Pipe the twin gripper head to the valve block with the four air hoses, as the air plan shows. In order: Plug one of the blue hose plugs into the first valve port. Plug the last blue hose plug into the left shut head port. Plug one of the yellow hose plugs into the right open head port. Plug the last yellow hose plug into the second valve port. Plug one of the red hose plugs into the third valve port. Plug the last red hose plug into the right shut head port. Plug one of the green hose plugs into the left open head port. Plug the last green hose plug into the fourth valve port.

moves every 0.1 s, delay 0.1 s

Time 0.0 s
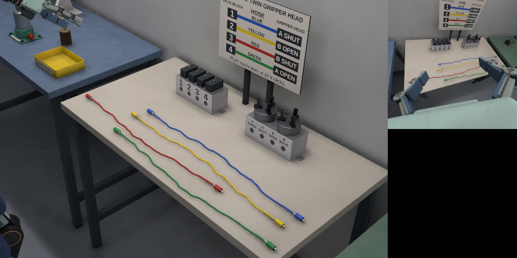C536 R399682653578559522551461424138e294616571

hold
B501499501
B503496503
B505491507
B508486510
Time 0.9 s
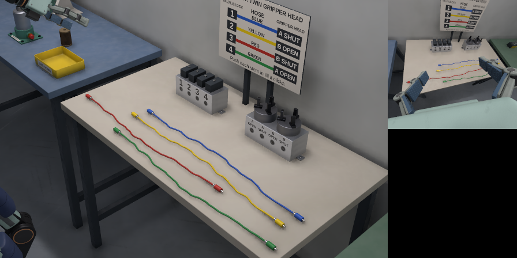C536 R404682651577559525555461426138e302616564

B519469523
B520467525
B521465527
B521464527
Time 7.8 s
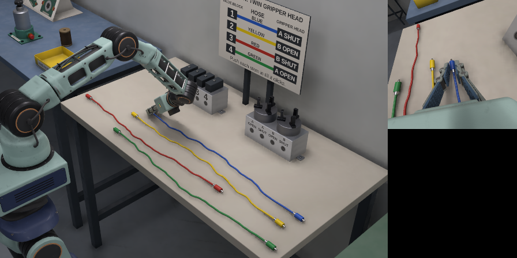C536 R457787687451564559577500564015e440680611

hold
hold
hold
hold
R500492500498503500500
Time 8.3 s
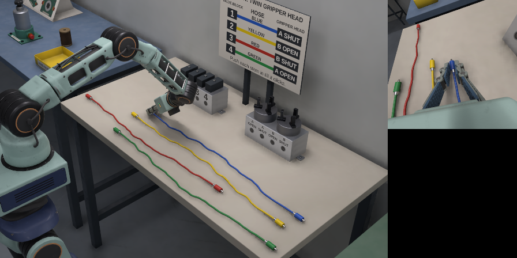C536 R457787687451564559577500564014e440680611

R501482501496507500500
R501481501494512500500
R501487501492515501500
R501490502492517502500
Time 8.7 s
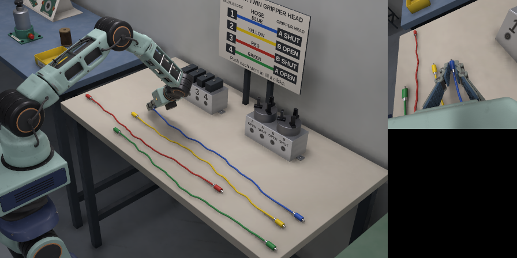C536 R457781687459568561585504552014e437672611

R501490503492517502500
R502490503492518501500
R502491503492518502500
R502492504493517502500
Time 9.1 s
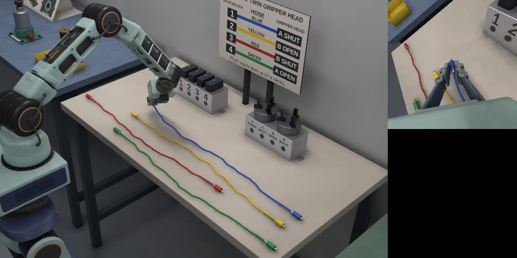C536 R458777688474575561596511527014e429661611

R502492506494518502500
R502493507494518502500
R504493508495519502500
R504495509497519502500
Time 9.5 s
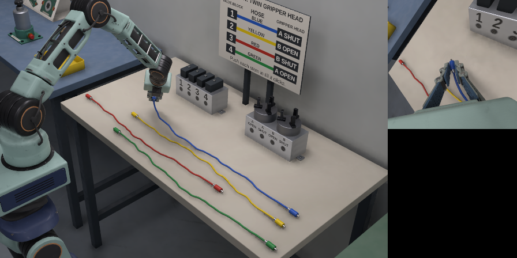C536 R459774691487579559599517499014e421655613

R504496511498518502500
R504499512498518501500
R505499513500518500500
R505500512501518498500
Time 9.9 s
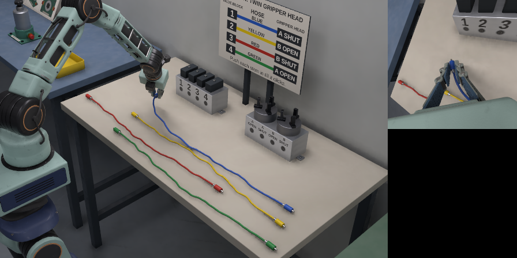C536 R461773696502581558594519471014e415652615

R505500512502517497500
R505501512502516495500e486501508
R506503511503515494500
R506505510503514493500
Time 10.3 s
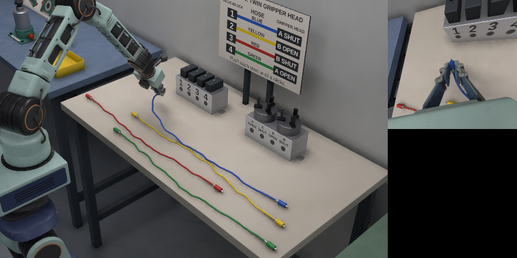C536 R463773701521579558584516449014e410652618

R508505510502513491500
R508505510502513489500
R509505510503513488500
R512505511503512487500
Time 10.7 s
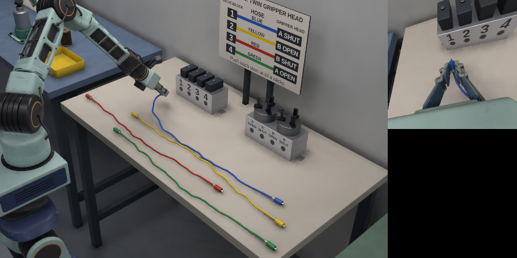C536 R466776705541573555574508433014e393659629

R514506512502511488500
R514506514501506492500
R512504513
R508502507
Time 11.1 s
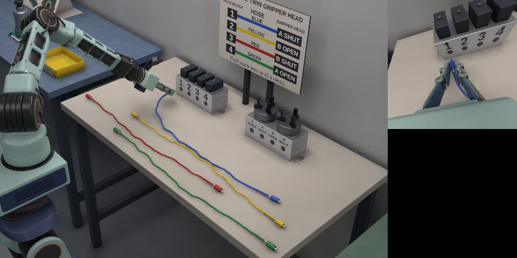C536 R472779710557565550566500425014e376676638

R503501502
hold
R500500500500501500500
hold
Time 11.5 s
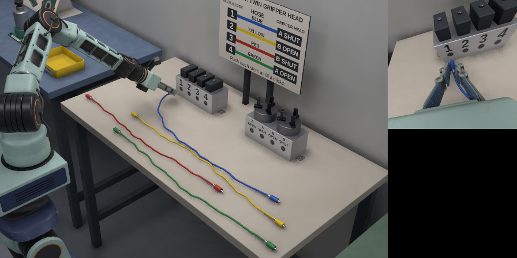C536 R473779711557565550566500425014e377678638

hold
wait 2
R501500500
R504501503
R506502505500499500500
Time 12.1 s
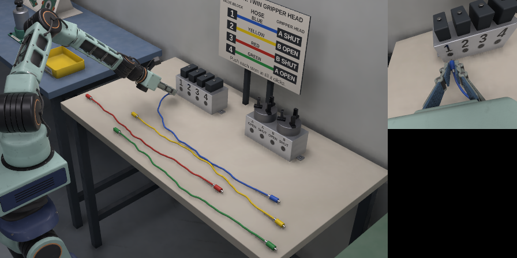C536 R473779712557565550565500424014e377678638

R507502507
R507500507
R507500506
R506500505
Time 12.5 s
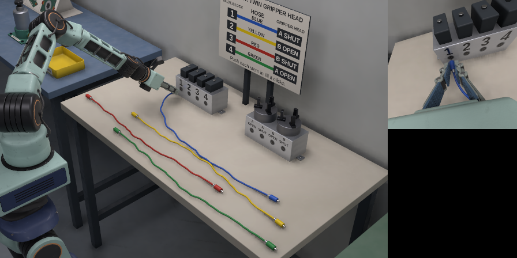C536 R476780714557565550566500425014e381679639

R505500504
R506500506
R508500507
R508499508
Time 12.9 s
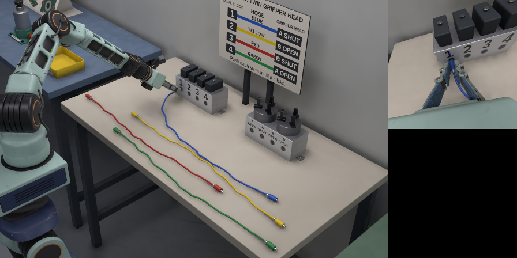C536 R478780715557565550566500425014e384679638

R509498508
R510498509
hold
R509497509
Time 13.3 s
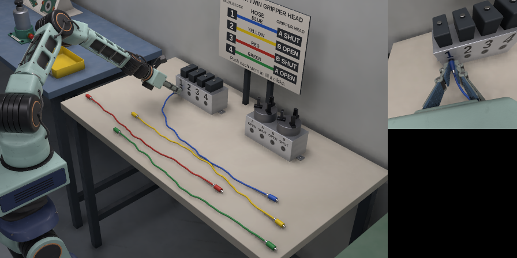C536 R478780716556567549566499425014e387679638

hold
hold
R507496507
R506495506
hold
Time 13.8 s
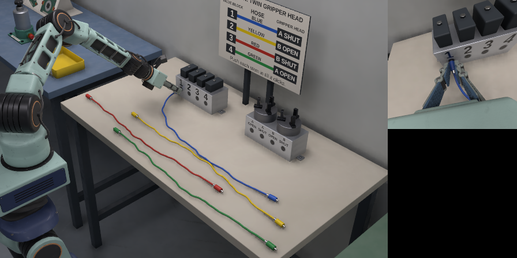C536 R478780716556567549566500425014e388678638

R506494506
R508494507
R509494508
R510494510
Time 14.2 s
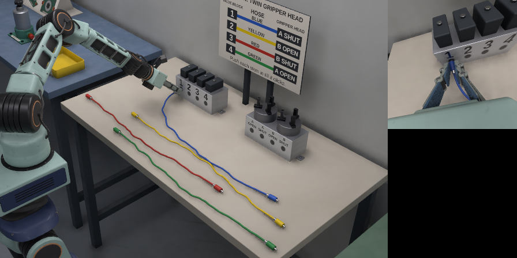C536 R478780716556567549566500425014e388678638

R512495511
hold
hold
R506497505
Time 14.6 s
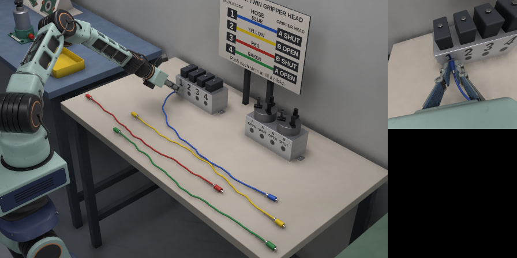C536 R479780717556567549566500425014e389678637

R503497503
R501497501
R500497500
hold
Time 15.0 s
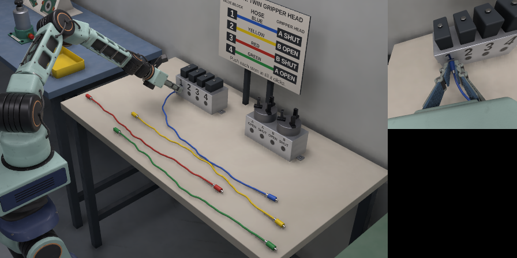C536 R479780717556566550566500425014e387679638

hold
R500497500501500499521
hold
hold
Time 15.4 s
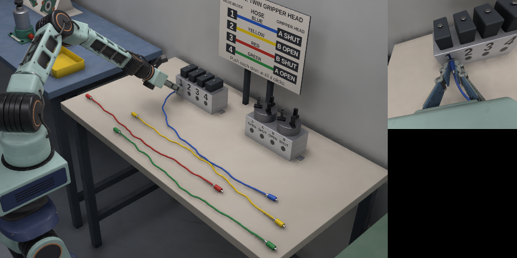C536 R479780717557565550566500425014e386679638

hold
hold
hold
hold
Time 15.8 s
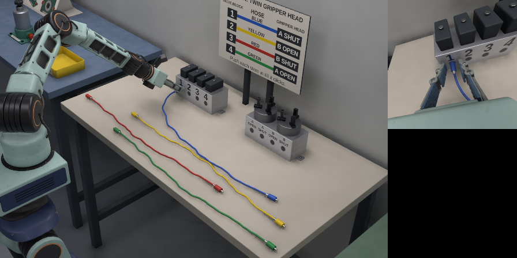C536 R479779717557565551566500425035e385679638

hold
R495492494
R490482487
R490474476499501500500
R496476466498504500500
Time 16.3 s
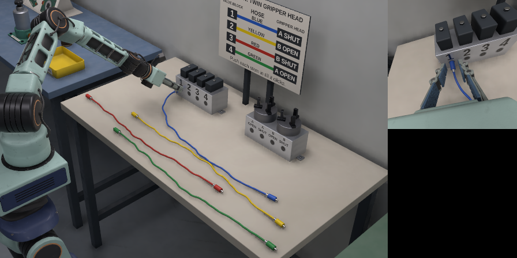C536 R477775714557565551566500425035e382675637

R508484458497507501500
R519493454496509501500
R525499452496511501500
R525502454496513501500
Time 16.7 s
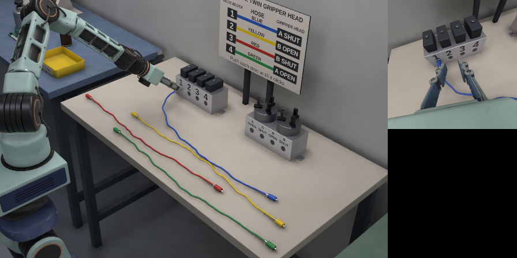C536 R480768697561567543559498419035e379665633

R526502453495513501500
R526501454495513501500
R526501452496514501500
R525501454497514501500
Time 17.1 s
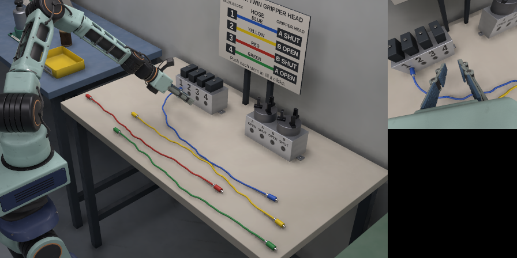C536 R491768676566570526543493410035e384662631

R526501453498514501500
R525501453498514501500
R524501454498514500500
R525501454499515500500
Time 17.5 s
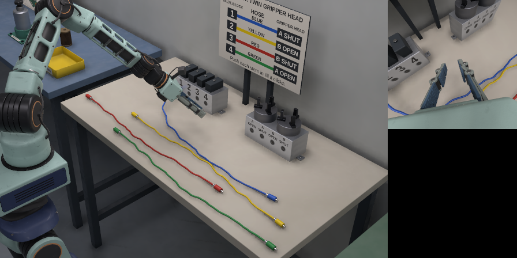C536 R502769656569572510524491403035e392660629

R525501454500515500500
R526500453500516499500e518506498
R525501453500516499500e517509500
R525501454500516499500e519510499
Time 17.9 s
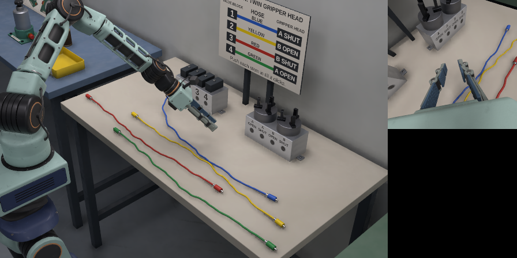C536 R513769635570572494501490400035e400661628

R525501454501516498500e520510498
R525501453501517497500e521512497
R524501454501517496500
R525500454501517496500
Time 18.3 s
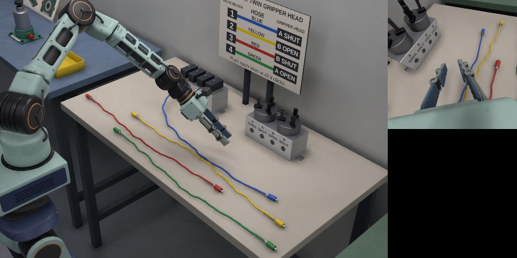C536 R524770615568570477476492403035e409666627

R525501454501518496500
R525501453501518495500
R525501454501517495500
R524503454501516495500
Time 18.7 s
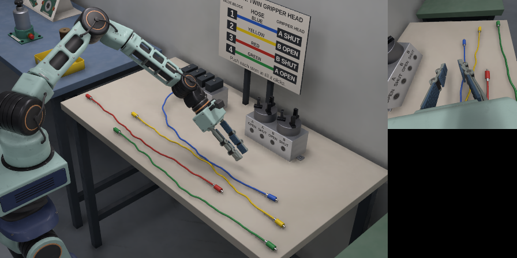C536 R535770594564567461451496413035e420673625

R523509459501512496500
R520515467500507497500
R515518478500504499500
R509518489
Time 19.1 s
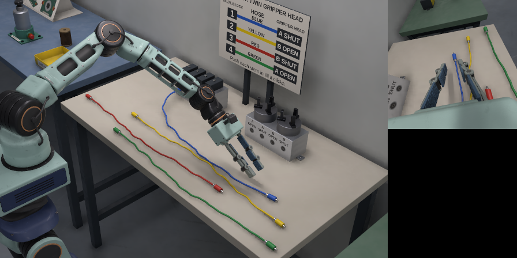C536 R545774576559564450435500424035e431681620

R503511496
hold
hold
hold
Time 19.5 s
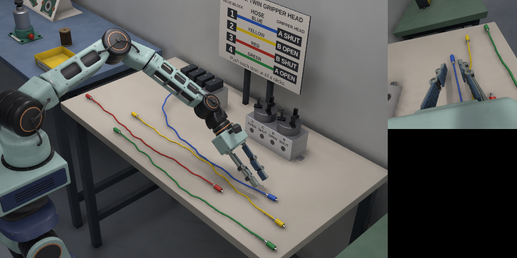C536 R548779573558564449434500425035e435686618

R505504496
R510509492
R513513488
R514514487500500499491
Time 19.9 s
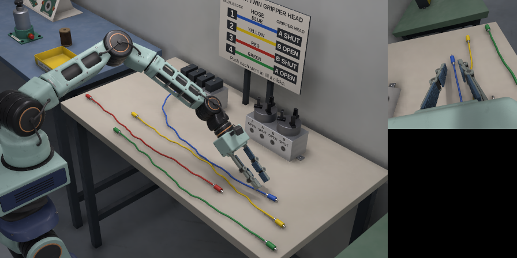C536 R550781572558564449434500425035e437688617

R513514488
R512512491
R508510493500499500500
R505508495
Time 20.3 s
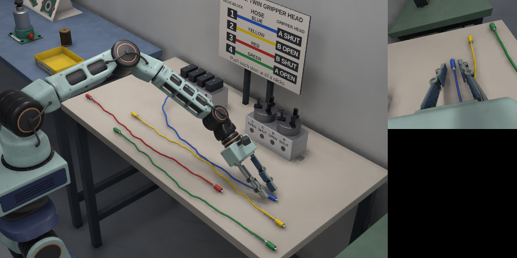C536 R556787567558563449434500425035e442694612

hold
hold
hold
R499504498500501501490
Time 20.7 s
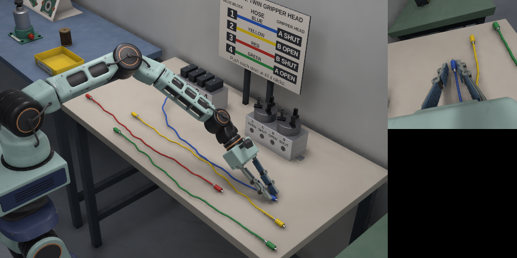C536 R557788566559563450435501424026e443695611

R499504498500501501490
R499504498500500501478
hold
hold
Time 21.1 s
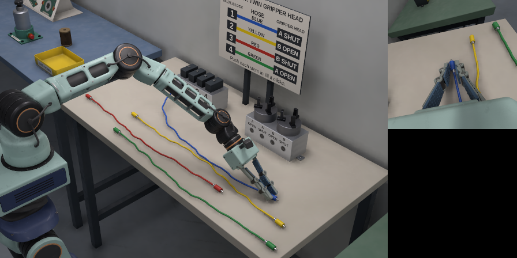C536 R557788566559563450435501424015e444695611

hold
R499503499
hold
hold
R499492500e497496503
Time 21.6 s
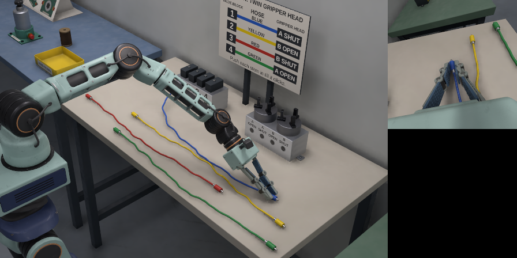C536 R557788566559563450435500424014e444695611

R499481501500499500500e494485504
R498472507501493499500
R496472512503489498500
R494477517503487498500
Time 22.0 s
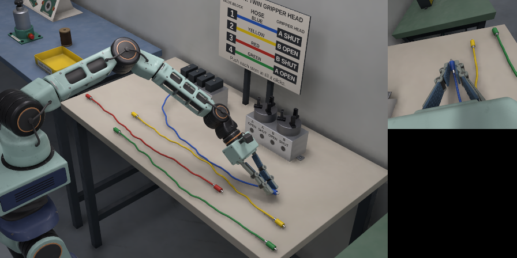C536 R557781567561563453438501421016e441689613

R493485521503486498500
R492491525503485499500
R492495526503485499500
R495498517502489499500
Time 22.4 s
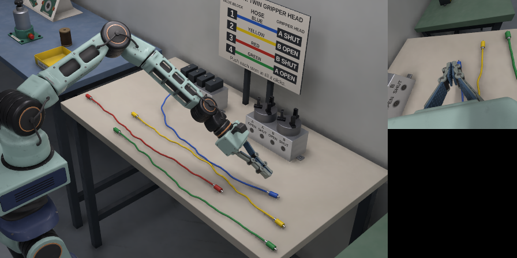C536 R553774576571563470456507410000e435677615

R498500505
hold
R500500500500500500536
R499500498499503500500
